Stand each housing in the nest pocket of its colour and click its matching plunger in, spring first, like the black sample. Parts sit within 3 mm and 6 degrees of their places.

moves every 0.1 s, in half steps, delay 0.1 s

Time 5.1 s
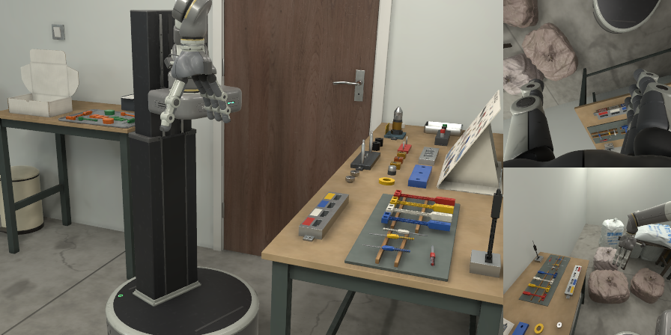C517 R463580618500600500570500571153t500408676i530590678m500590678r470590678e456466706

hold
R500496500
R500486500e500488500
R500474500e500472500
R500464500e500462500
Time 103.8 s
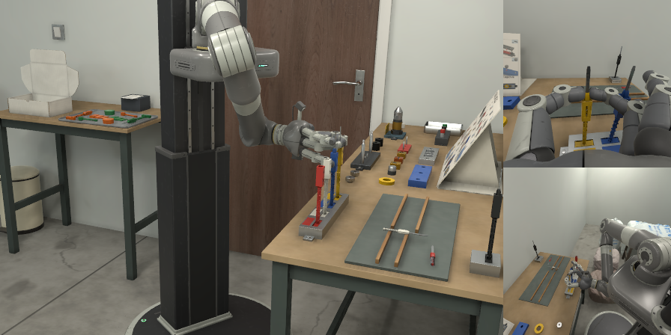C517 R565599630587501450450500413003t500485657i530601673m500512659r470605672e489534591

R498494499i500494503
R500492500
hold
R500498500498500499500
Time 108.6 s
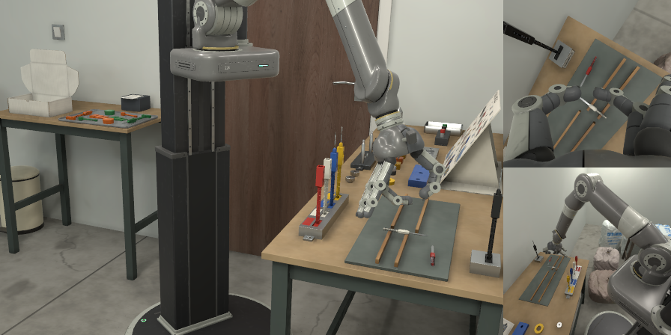C517 R596614551528590467404526491019t500478658i530625657m500520660r470625657e538475621

R522542478518524520500
R521542480518524520500
R520542482517524517500
R519540486515524517500
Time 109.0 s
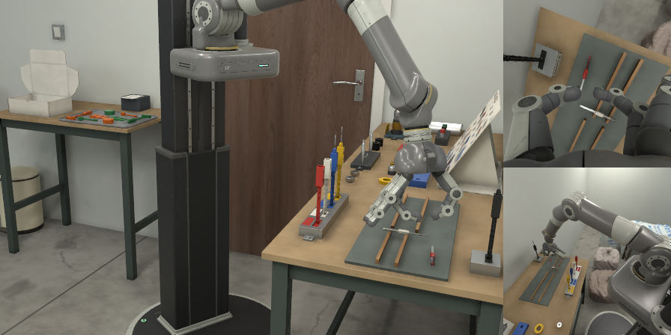C517 R601624547509597477401512512019t500478658i530625657m500520660r470625657e550495625

R516536487513522516500
R511530489510518513500
R507522494507512509500
R506514496505508504500
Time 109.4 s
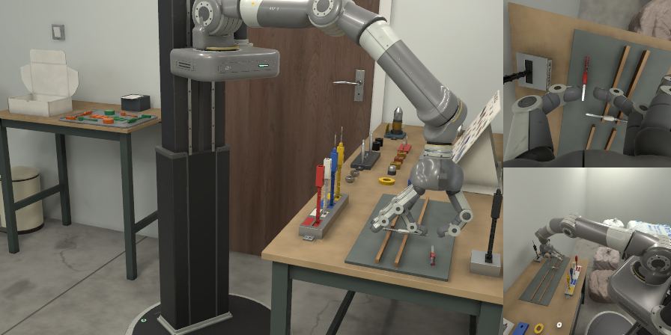C517 R603631545496599485403500526019t500478658i530625657m500520660r470625657e551516623

R505510498503506503500
R503506499503504503500
R503504499502502501500
R501502498500502500500
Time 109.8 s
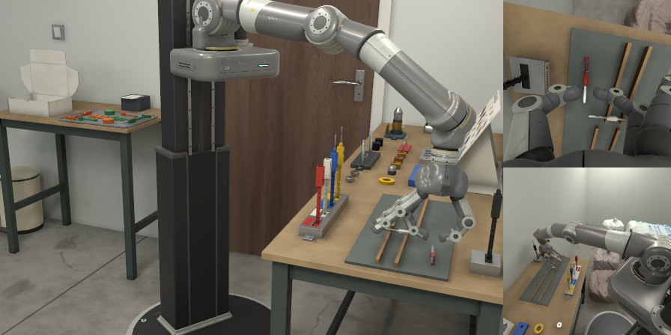C517 R604632544493599487404497529019t500478658i530625657m500520660r470625657e550523622

hold
hold
hold
hold
R501510498
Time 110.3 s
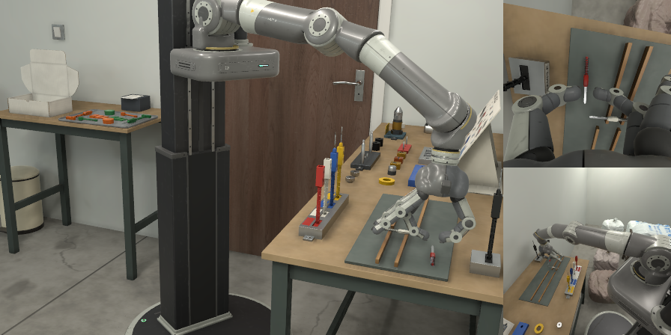C517 R604632544493599487405497530019t500478658i530625657m500520660r470625657e550524622

R501524496
R499532497
R498530499
R500522500
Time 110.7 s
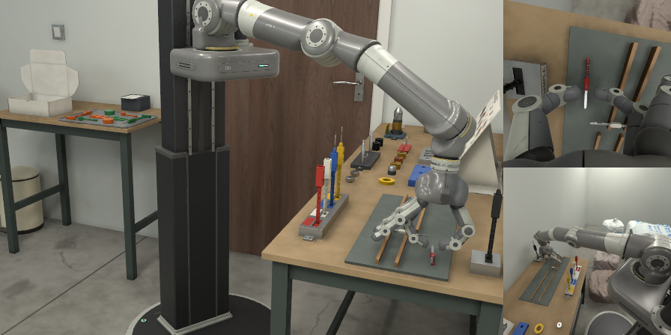C517 R604638544493599488405497530019t500478658i530625657m500520660r470625657e547533621

R500518500
R500512500
R500506500
R500500500
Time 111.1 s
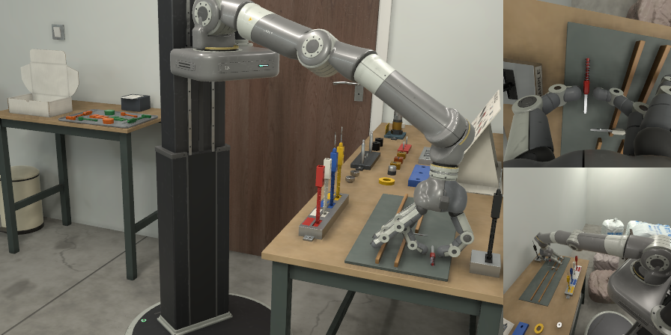C517 R604641544493599487405497530019t500478658i530625657m500520660r470625657e545538620

R496502500501500503500
R497500503
R497502503501500503500e488526497
R500498504e487532495
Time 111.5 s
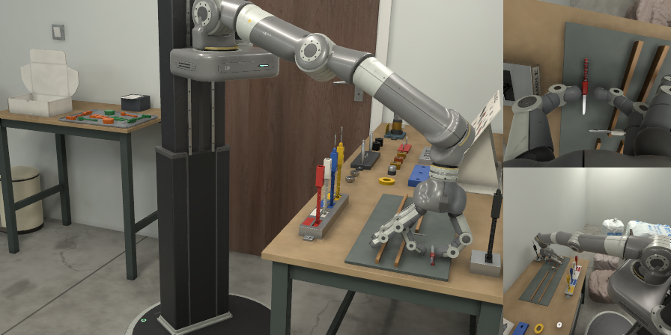C517 R603641544492599488405496530019t500478658i530625657m500520660r470625657e544540620

R497504503e488524497
R500502500e496510500
hold
hold
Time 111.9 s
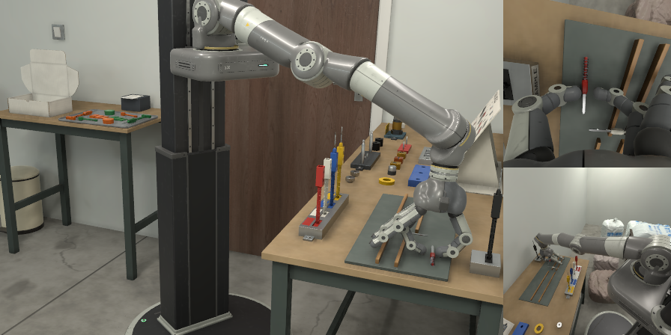C517 R603642545491599488405495530019t500478658i530625657m500520660r470625657e542545620

Rt500504500m500496500
Rt500505500m500495500
Rm500495500
Rt500504500m500495500
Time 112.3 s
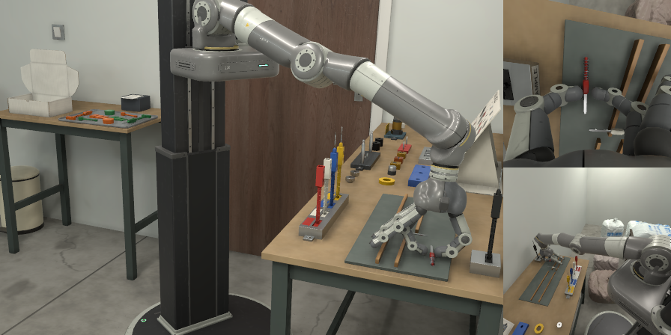C517 R603642545491599488405495530011t500482658i530625657m500516660r470625657e542545620

Rt500503500m500495500
Rt500503500m500495500
Rt500500499m500498499
Rt500502498i500497502m500495496r500495504
Rt500505497i500493506m500491494r500493506
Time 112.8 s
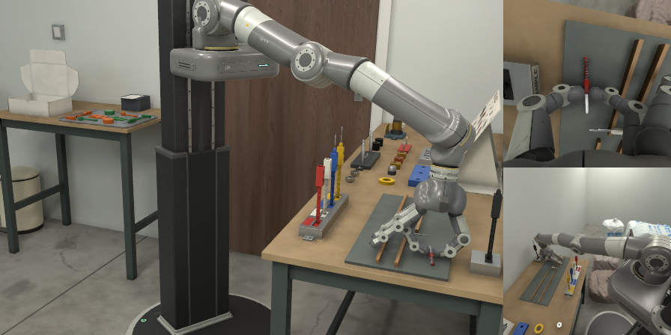C517 R603641545491599488405495530006t500483658i530625657m500513661r470625657e542545620

Rt500506496i500493506m500490494r500493506
Rt500507496i500492506m500490495r500492506
Ri500492506r500492506
Rt500506497i500492506r500492506
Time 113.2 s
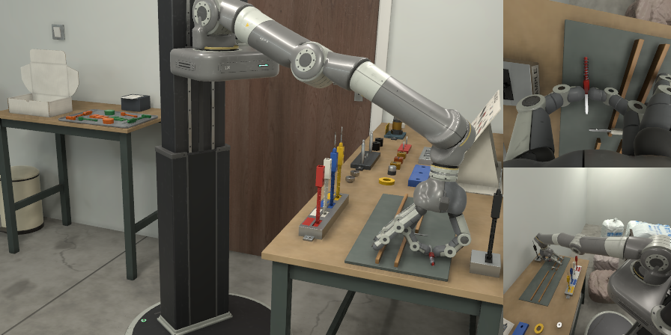C517 R603641545491599488405495530004t500484657i530618663m500512659r470618662e542545620

Ri500492506r500492505
R503500499t500507497m500490495r500492505
R503494497i500492505r500492505e517472500
R506486496e527442507
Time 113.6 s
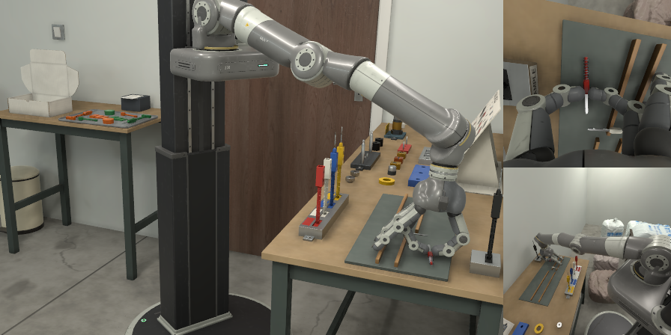C517 R602641545491599489405494530004t500484657i530615665m500512659r470614665e542545620

R506476496i500492505m500489495r500492505e527438507
R504476500i500492505r500492505e517448505
R502476501i500492505r500492505
R499482502i500492505r500492505
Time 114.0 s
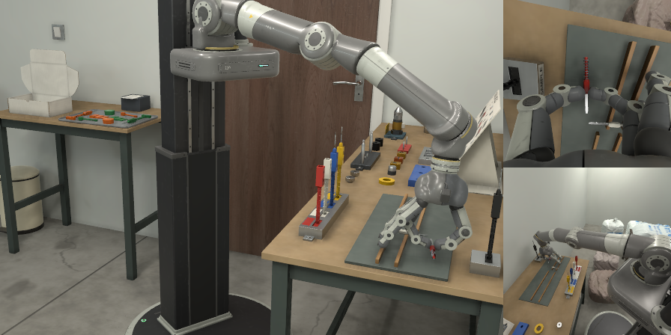C517 R603636545491599488405495530004t500484658i530605671m500511660r470607669e547533621

R500488500i500494503r500492504
Rr500492504
R498500499r500493504
Ri500498501
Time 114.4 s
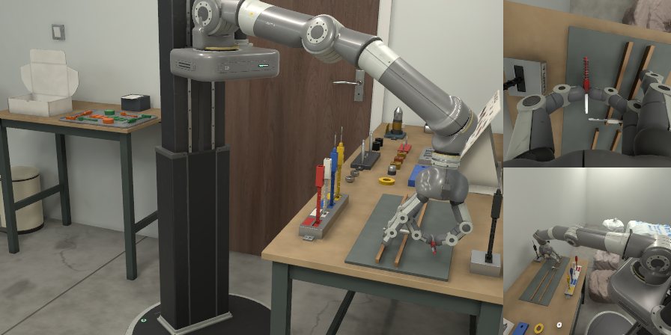C517 R603635545491599488405495530004t500484658i530598675m500511660r470597675e548528621

hold
hold
R500498500501502498500
R498494499502504494500
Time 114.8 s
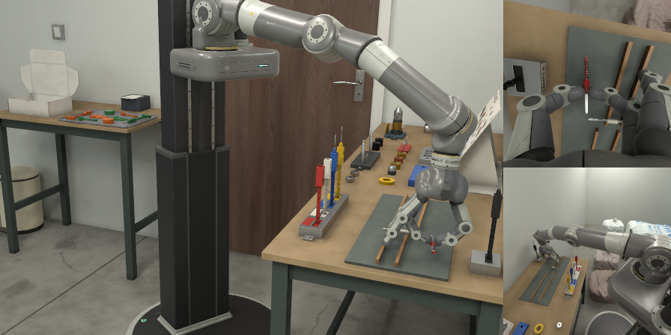C517 R603635545492599488405496531004t500484658i530596676m500511660r470595677e548528621

R497490497502508490500
R496486499503510488500
R495480502506514481500
R492472503506520474500
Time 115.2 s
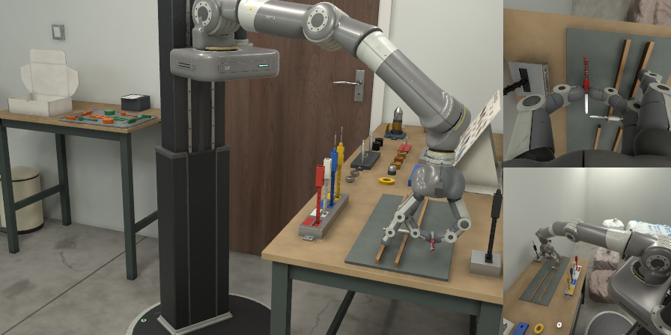C517 R603632545501600491408505538004t500484658i530596676m500511660r470595677e548516620

R489466506507524471500
R484466507509524471500
R484468509509522471500
R482468508509522471500
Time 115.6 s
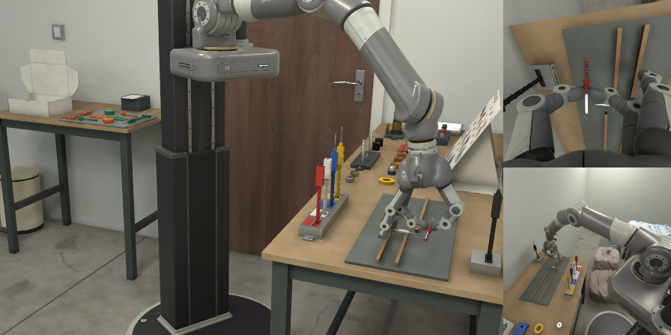C517 R600625546522597495419521555004t500484658i530596676m500511660r470595677e541497615

R478464511509522471500
R476464512511522472500
R475466514512522470500
R473466515512522470500
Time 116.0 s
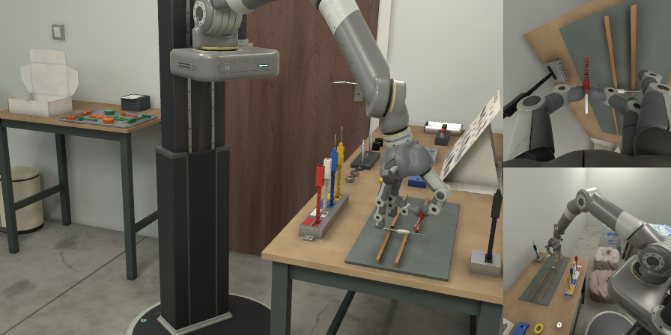C517 R597618549539592496433532568004t500484658i530596676m500511660r470595677e531486610

R467464517512520470500
R467462519512520470500
R464460520512520470500e377482464
R461462521514520471500e378490471
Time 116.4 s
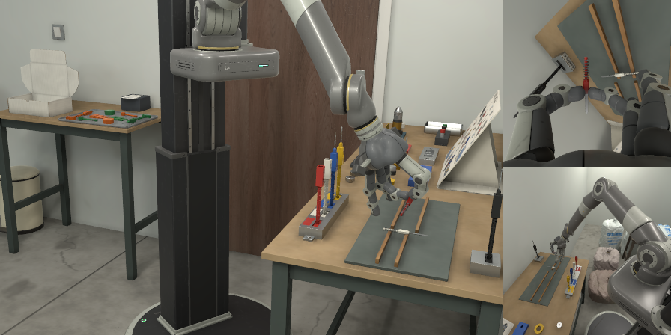C517 R589608553560580494456539581004t500484658i530596676m500511660r470595677e501477600

R460462525514520469500e378498477
R457462526514520469500e377506483
R454462529516520470500e381508491
R451462530516520470500e383514496
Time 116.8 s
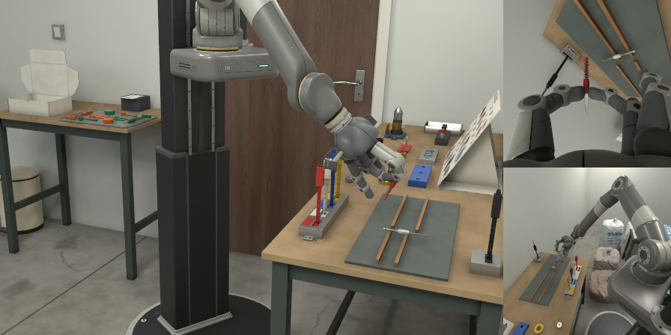C517 R580599559575566491479536591004t500484658i530596676m500511660r470595677e474477596

R449464531514518469500e383520503
R445464534516518470500e390522510
R443464535516518470500e396520517
R441468539516518470500e403522522
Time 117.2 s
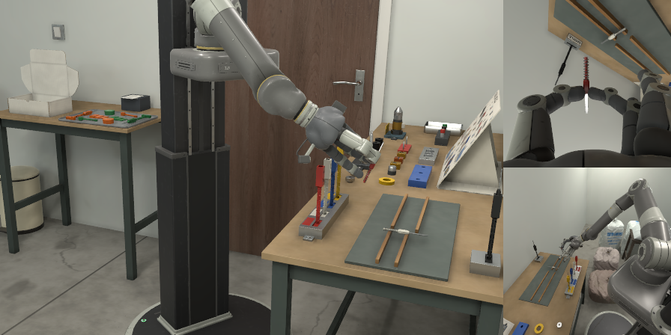C517 R568590567586550486500528596004t500484658i530596676m500511660r470595677e450480599

R441472541519516469500e406526525
R438474542519516469500
R436478541517516468500
R438486542519514469500
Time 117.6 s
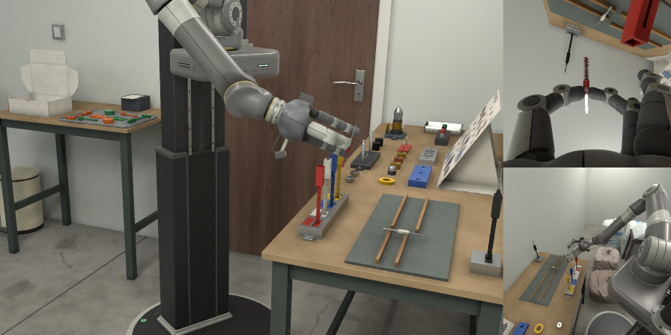C517 R556584574592534480516515598004t500484658i530596676m500511660r470595677e434484604

R446494539517512472500
R458504530513510477500e437556529
R472512521510508480500e451558519
R481516514509508484500
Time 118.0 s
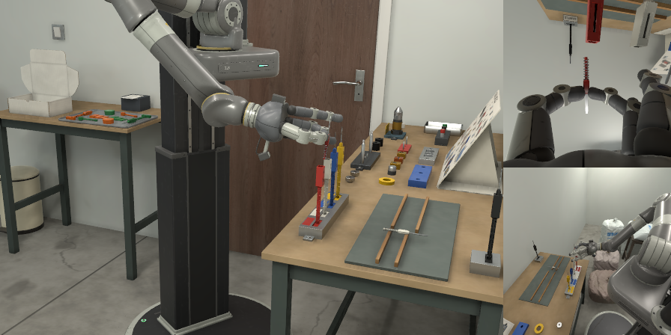C517 R545583582595518473527499596004t500484658i530596676m500511660r470595677e416496612

R490516509506506490500
R496514505502502494500
R499510502501500496500
hold
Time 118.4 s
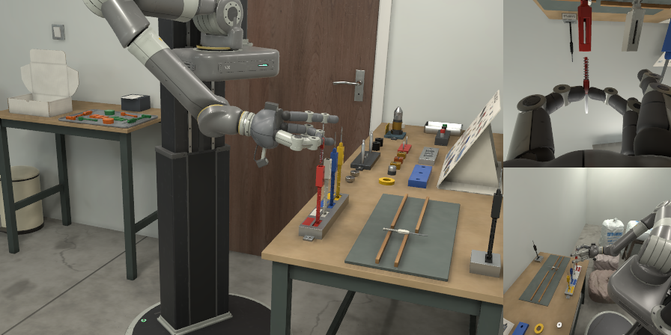C517 R544586583595513471530494595004t500484658i530596676m500511660r470595677e413503612

R500502500
hold
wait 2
R499502497t500511493i500500499m500484490r500502499
R500506496t500514491m500479486
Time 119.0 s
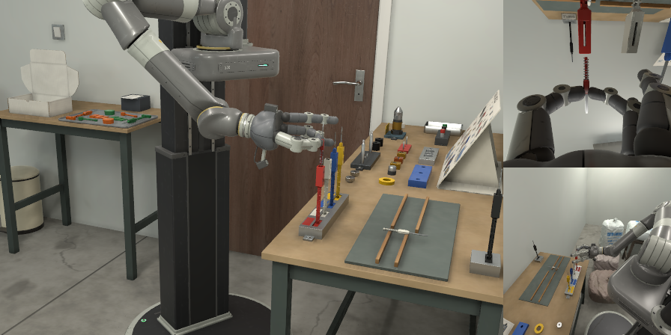C517 R543586583595513471530494595004t500484658i530596676m500511660r470595677e413503612

R499512497m500478486r500501499
R500518500t500515491i500499500m500477486
R500524500i500499501r500499500
R500528500m500477485
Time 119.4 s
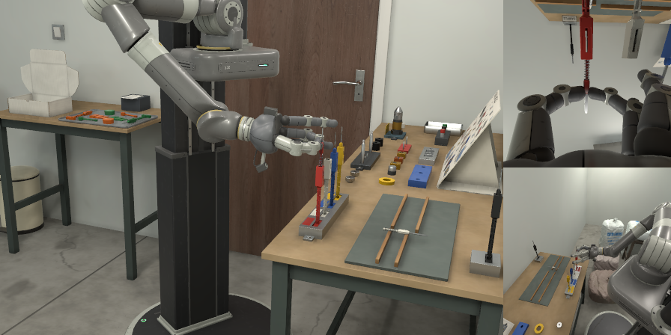C517 R543589583595513471530494595003t500485658i530595675m500511660r470596676e414506611

R500530500t500515490
R500528500t500511493m500482489
R500522500t500504498m500493497
R500516500t500499500m500501500e497518501
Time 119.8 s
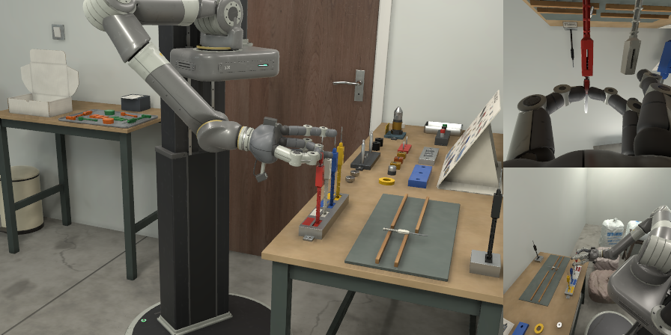C517 R543596583595513471529494595003t500485658i530595676m500511660r470595676e415512610

R500514500t500498500m500502500
R500512500t500496500m500504500
R500508500t500494500i500504498m500506500r500504498
Ri500516491m500506500r500515492
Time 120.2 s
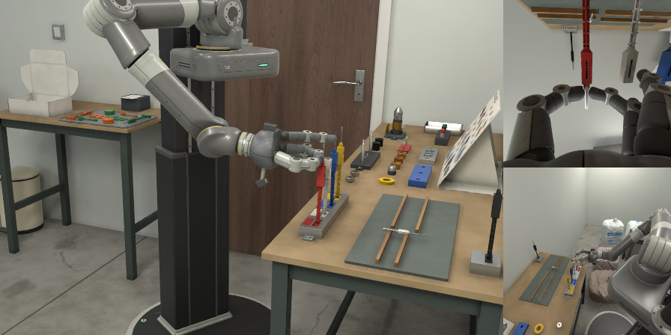C517 R543598582595513471529494595008t500483658i530595676m500514661r470595676e414514610

Rt500497500i500520488r500520488
Ri500516490r500519488
Ri500514490r500516489
R502500501i500510492
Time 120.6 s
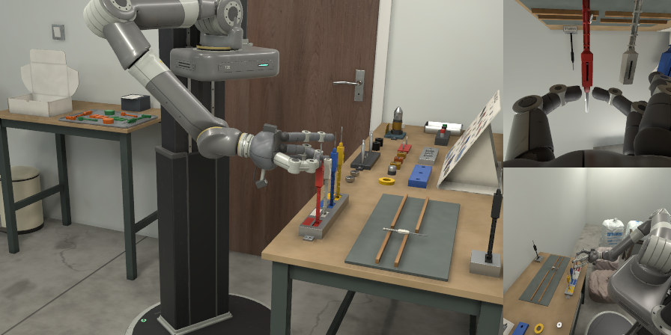C517 R543599583595513471530494595017t500479658i530614665m500519661r470615664e414514610

R507500499495498502500i500508493r500506495
R510500496490496503500i500505496
R509500495493496501500r500501498
Rr500504496
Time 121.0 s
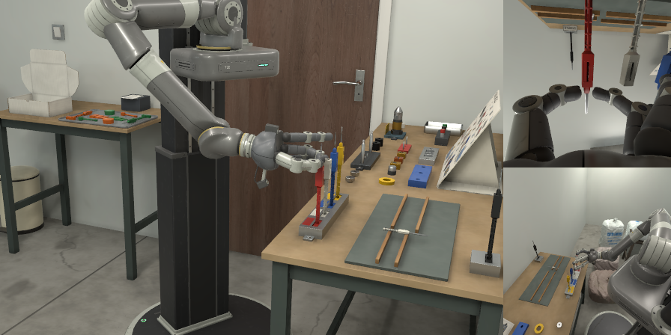C517 R545599582595513473528499596017t500478658i530624657m500519661r470621660e416514609

Rr500503497
Rt500504500m500495500r500504496
Rt500505500m500494500
Rt500505500
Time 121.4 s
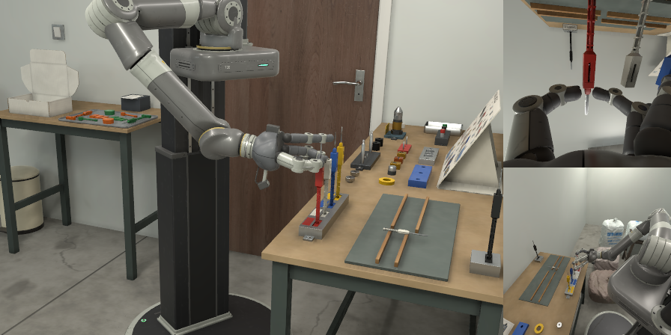C517 R545599582595513473527499596014t500480658i530625657m500517661r470620661e416514609

Rt500504500m500494499
Rt500504500m500494499
Rt500501499m500496498
Rt500505496i500495504m500489493r500502498
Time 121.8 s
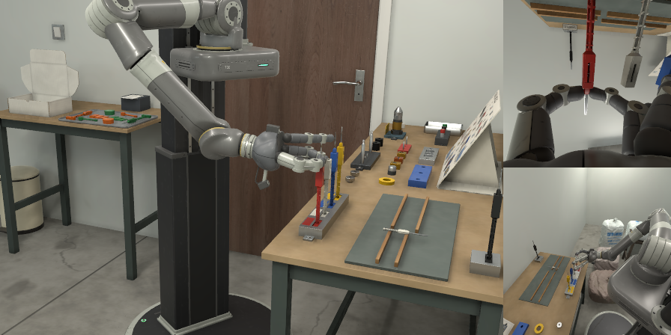C517 R545599582595513473527499596006t500484659i530625657m500512661r470619662e416514609

Rt500510493i500493506m500482488r500498502
Rt500512492i500493506m500480487r500495504
R500506500t500513492i500492506m500479487r500494505
R500512500t500513493i500492506r500493505
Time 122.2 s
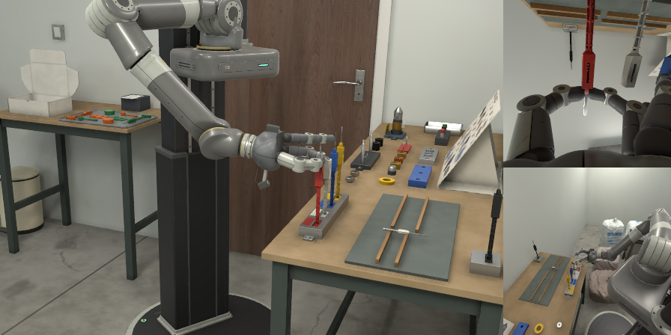C517 R545599582595513473527499596003t500484657i530619662m500510659r470617664e416514609

R500514500t500513493i500492506m500478487
R498516499i500492505r500496502
R498516499i500492505m500478486
Ri500492505m500477485
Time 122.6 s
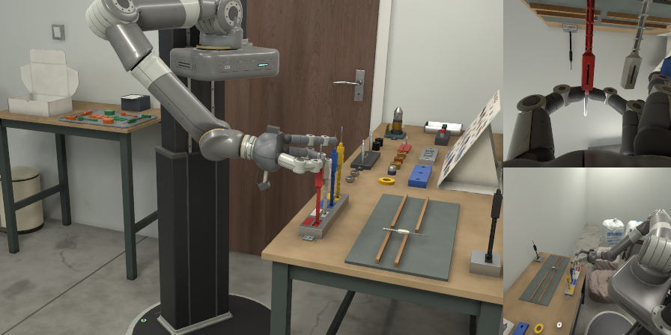C517 R545599582596512473527499596003t500485657i530608670m500511659r470605672e416515609

R498510499i500492504
R498504499
R498498499
R498492499i500496502
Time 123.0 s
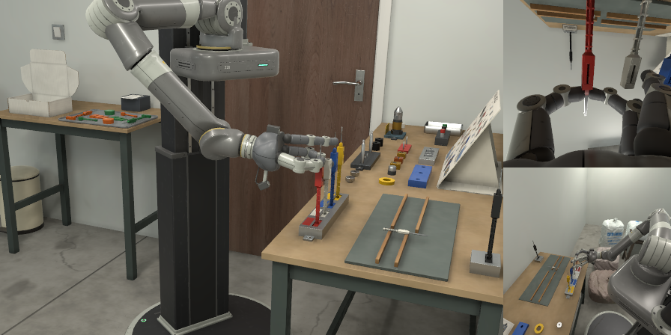C517 R545599582595513473527499596002t500485657i530599674m500510659r470602674e416514609

R500492500
hold
hold
hold
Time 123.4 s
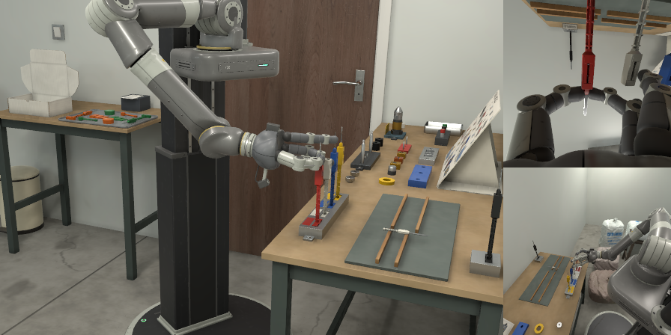C517 R545598582595513473527499596002t500485657i530596676m500510659r470602674e416513609

R502504501499500502500t500510495i500499500m500483490r500505497
R504508501t500504498m500494497r500502499
Rt500499500i500501500m500501500r500501500
Rt500498500i500501500m500501500r500499501
R500500500t500497499m500502499
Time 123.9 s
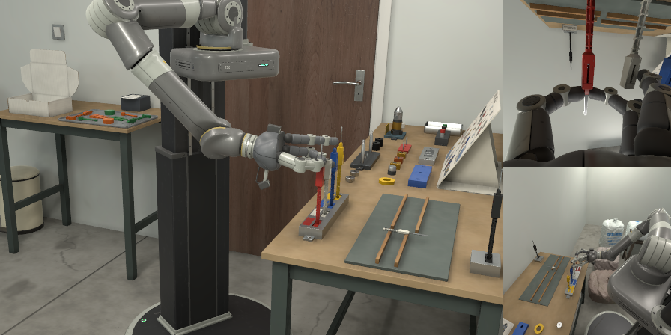C517 R545599582595514473527500596005t500484657i530596676m500512660r470603673e416514609

Rt500496500m500503499
Rt500494501i500514492m500507500r500509494
Rt500496501i500517490r500512492
Rt500499501i500516490m500504501r500518487
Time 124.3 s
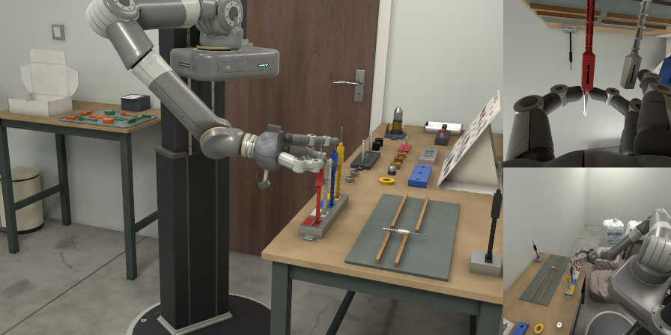C517 R546599582595514473527500596015t500479657i530602673m500517660r470604673e416514609

Ri500516489r500512491
R500500500499498502500i500513490
R496498499497496503500r500505496
R492496499492492503500r500505496
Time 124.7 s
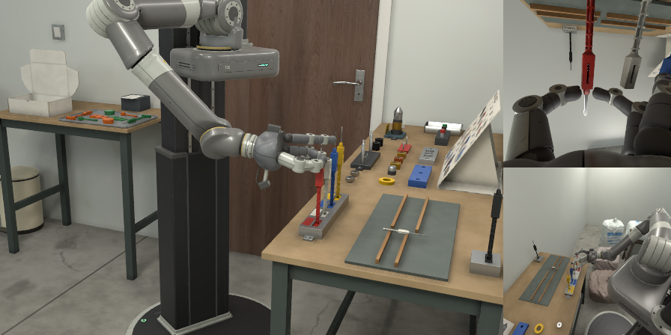C517 R545599582595514474526500596017t500479658i530622660m500519660r470614666e417513608

R489496500487486506500i500505496r500505496
R488494497484482507500r500505496
R487492495482478508500i500504497r500505496
R485492494477474510500r500505496e521458491
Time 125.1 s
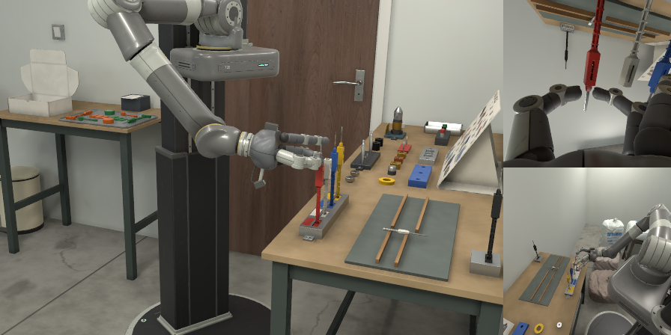C517 R543598582597516483515511598017t500479658i530625657m500519660r470619662e420505607

R488492493477474510500r500505495e529458488
R490490492477474510500e533458487
R496492490477472510500
R498494488477472510500
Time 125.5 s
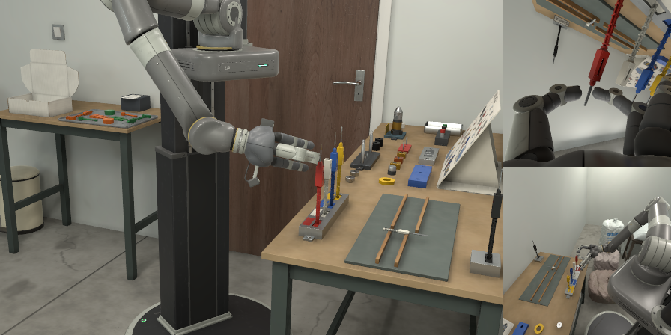C517 R540596581598522497497527596017t500479658i530624658m500519660r470623658e425498605

R499494487477472510500
R503494488477472510500
R507494488477474510500
R508496486477474510500
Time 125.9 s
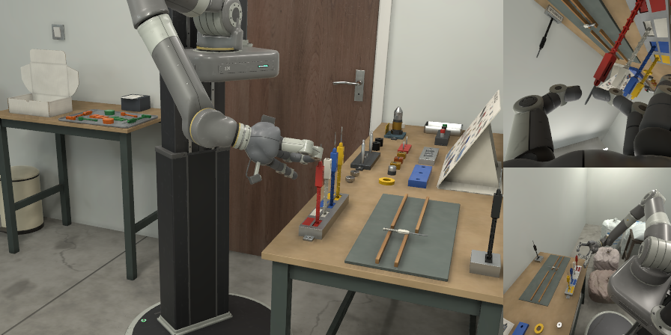C517 R540595578594530513474543587017t500479658i530624658m500519660r470625657e434490602

R510498487477472510500
R514498486477472510500
R519500486479472509500
R520500487478472511500
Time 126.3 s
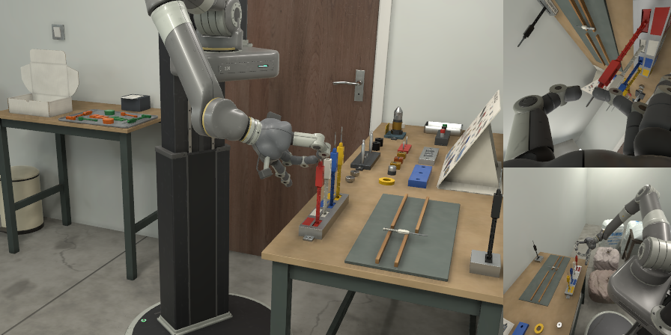C517 R543595575586542528451555568017t500479658i530624658m500519660r470625657e447484598

R522500487477472510500
R524502488477472510500
R526504489477472510500
R528504490478472511500
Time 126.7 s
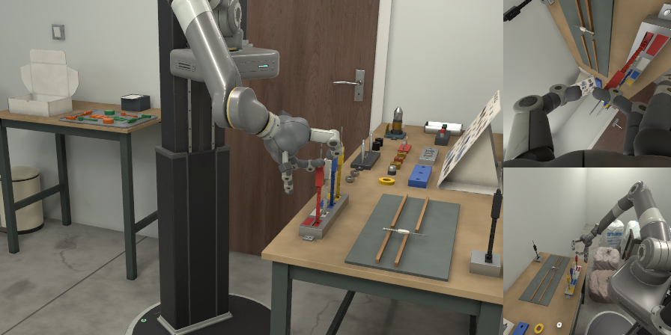C517 R547595573576554537434561545017t500479658i530624658m500519660r470625657e459481596

R530506490478474511500
R534506490477474510500e549492496
R536508491477472510500
R535510493478472511500t500499500m500501500
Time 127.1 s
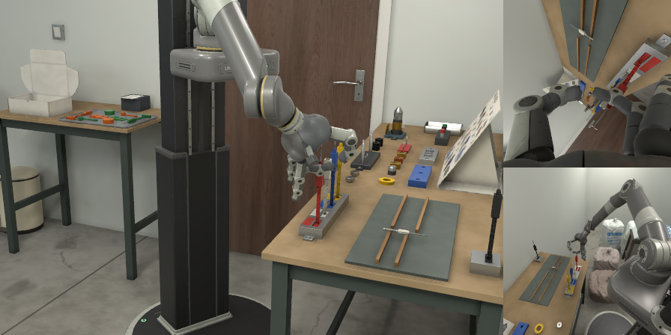C517 R554597570563566541423561519017t500479658i530624658m500519660r470625657e471479595

R537512493478472511500
R539512494477472510500
R541514495477472510500
R542516497478472511500
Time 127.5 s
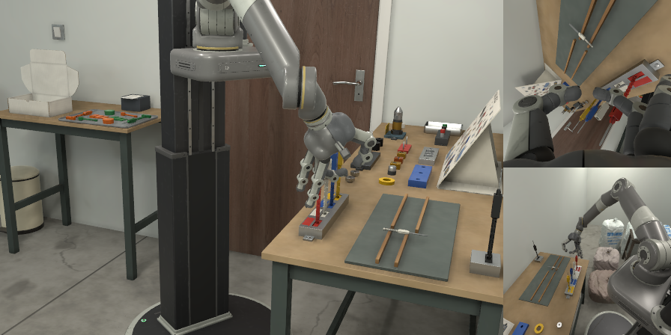C517 R562600569548577541417556491019t500478658i530624658m500520660r470625657e485479596

R542518497478472511500
R542520497477472510500
R543522500477472510500
R542524502477472508500
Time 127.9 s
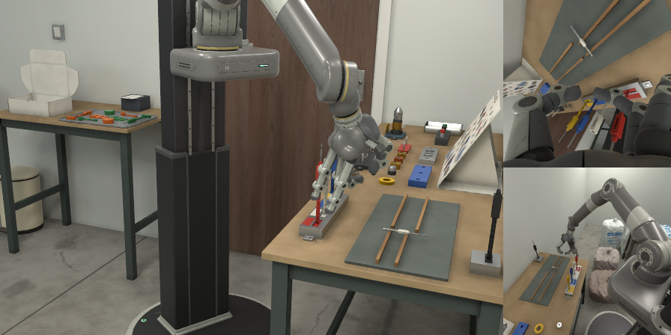C517 R571605568533587537419546464019t500478658i530624658m500520660r470625657e500480598

R542524502477472508500
R541526499477472510500
R542528504478472511500
R542532504477472510500
